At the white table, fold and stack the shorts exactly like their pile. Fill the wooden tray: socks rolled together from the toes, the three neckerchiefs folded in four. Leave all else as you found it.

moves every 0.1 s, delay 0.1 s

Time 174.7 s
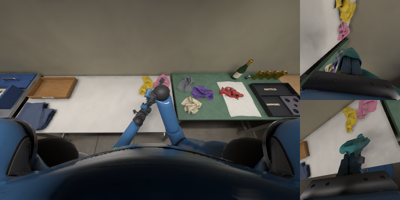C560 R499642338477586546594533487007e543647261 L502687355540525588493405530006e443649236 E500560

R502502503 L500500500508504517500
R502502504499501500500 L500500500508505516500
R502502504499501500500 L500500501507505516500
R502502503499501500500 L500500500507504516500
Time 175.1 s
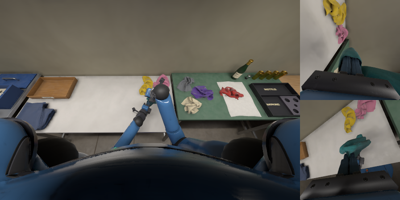C560 R500643339478587545594532485007e543647262 L502687355539525588519404519006e443649236 E500560

R502502503499501500500 L500499500508504516500
R502503503499501499500 L500499500508504516500
R502503503499501499500 L500499500507504516500
R502502503499501500500 L500500500507504516500
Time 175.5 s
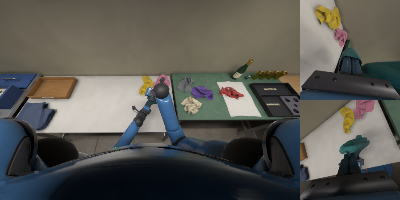C560 R501645341479587544594531483007e543647263 L502687355539525589543410506006e443649236 E500560

R502502503499501500500 L500500500507504515500
R501502502499501500500 L500499500505502509500
L500499500502501503500
R500499500
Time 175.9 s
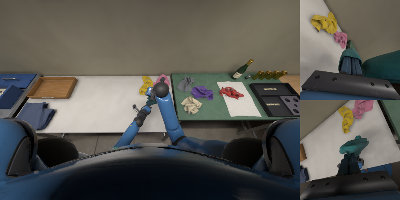C560 R502646342480588543593530482007e543646264 L502687355539524589556417498006e442649236 E500560

hold
hold
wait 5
R501501502500498499500 L500500500503502507500
R503502505499496498500 L500500500506503514500
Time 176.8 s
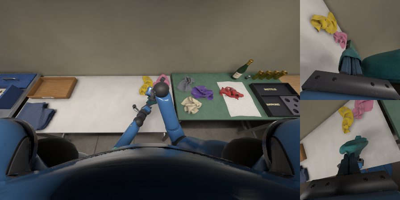C560 R502646342480588543594530482007e543646264 L502687355539524589557418497006e443649236 E500560

R504502507499494497500 L500499500508504516500
R504502508499494497500 L499499501508504516500
R504503507499495497500 L499500501508504517500
R503503507499495498500 L500500500507504517500
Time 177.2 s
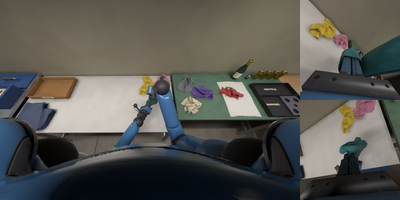C560 R503647345480589540596526490007e542645267 L502687355538523589574435485006e443649236 E500560

R503503507500495498500 L500500499507504516500
R504503507500495497500 L500499499508504516500
R504503507499494497500 L500499500508504516500
R504503507499494497500 L500500500508504516500
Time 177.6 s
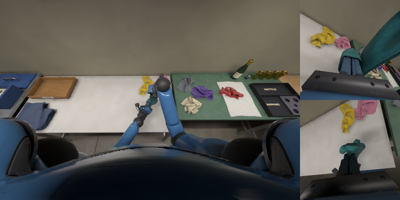C560 R505649348480591537597522497007e542645270 L502687355538522590587457474006e443649236 E500560

R504504507499495497500 L499500500507504516500
R503504506500495498500 L499500500507504517500
R502503504500495498500 L500499500508504516500
R502503502499495497500 L500499500508504516500
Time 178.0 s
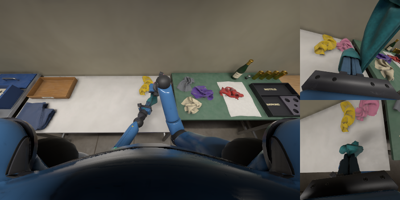C560 R506651351481592534598519505007e542644272 L502687355538522590592483465006e443649236 E500560

R501503502499496498500 L500499499508504516500
R501503502500497498500 L500499499507504517500
R501503501500498499500 L500500500507504517500
R500503501 L500499500508504516500
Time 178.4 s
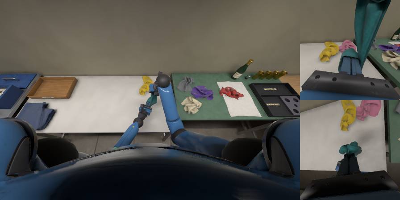C560 R507653352482593532598515511007e542644272 L502687355538521590591510459006e443649236 E500560

R501503501499501500500 L500499500508504516500
R501503500 L500500499508504516500
R500503500 L500499500507504516500
R500503501500500500500 L500499500507503516500
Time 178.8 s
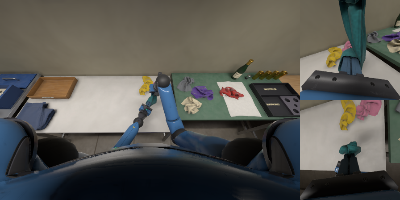C560 R507654352482593531598516510007e542644272 L502687355539520590582536457006e443649236 E500560

R501503501499500500500 L500499499508503517500
R501503501 L500500499508504517500
R500503500 L500500499507504516500
R500503500499501500500 L500500500507504516500
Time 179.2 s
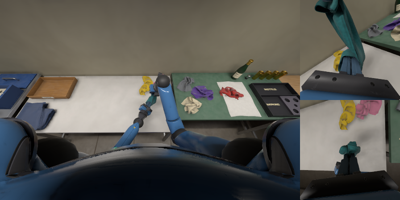C560 R507656353482594530598516510007e543644272 L502687355538519590568560458006e443649236 E500560

R501503501 L500499499508504517500
R501502501 L500499499508504516500
R500502500500500500500 L501500499508504516500
R500502500 L501500499507503515500
